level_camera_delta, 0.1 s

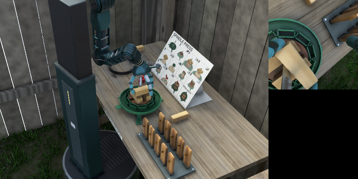R 65 1134 1405, 18 92 -36, -60 -19 -78, 119, tips 0 -66 152, 64 37 153, -55 32 154. Base. Camera 1302, 0 63 78, 100 -1 0

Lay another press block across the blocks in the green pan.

R501501500500500501485t500506500i500500500m507496501 B500500500
